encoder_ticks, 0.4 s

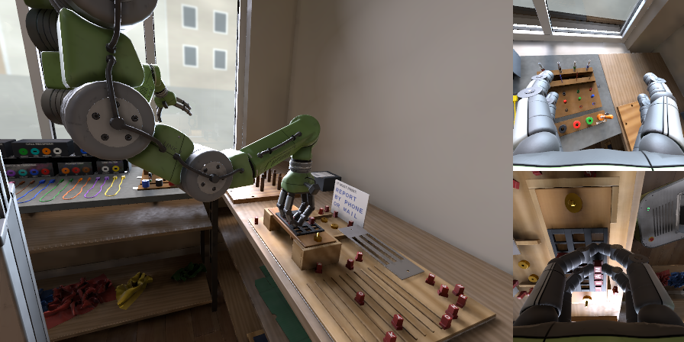R joints 1 -3 46 65 127 138 -33, 518 -202 104, 0 0 -100, -94 34 0, 0, tips 18 -7 146, 18 7 146, -18 11 147, -18 -14 146. L joints 42 -3 48 94 147 106 -105, 498 572 352, 59 52 -62, 78 -57 26, 126, tips 18 74 147, 18 -74 147, -18 -74 147, -18 74 147. Torso joints 754. Base. Camera 3 -591 425, 65 71 -27, 75 -66 5
2054,2017,2575,2783,3497,3620,1670,0,18,-7,146,18,7,146,-18,11,147,-18,-14,146,2527,2015,2596,3120,3719,3255,855,126,18,74,147,18,-74,147,-18,-74,147,-18,74,147,754,0,0,2048

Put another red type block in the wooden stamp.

2053,2018,2575,2782,3497,3619,1666,7,18,-14,146,18,14,147,-18,14,146,-18,-15,146,2527,2015,2596,3120,3719,3255,855,126,18,74,147,18,-74,147,-18,-74,147,-18,74,147,754,0,0,2048
